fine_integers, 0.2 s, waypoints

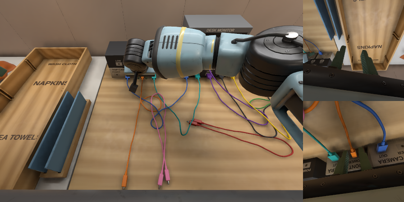R 651 43 32, 51 0 -86, 0 100 0, 25. L 457 383 233, 25 -8 -96, 31 95 1, 38. Base. Head 0 53. Camera 211 0 432, 60 0 -80, 0 -100 0
65070,4273,3219,8,26009,-63,2490,45746,38320,23283,4556,28378,-530,3824,0,0,0,15,9242

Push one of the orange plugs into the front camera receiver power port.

64214,4268,4419,3,25981,-71,3041,44509,36320,22483,7093,27682,-969,3658,21,7,2,15,9221
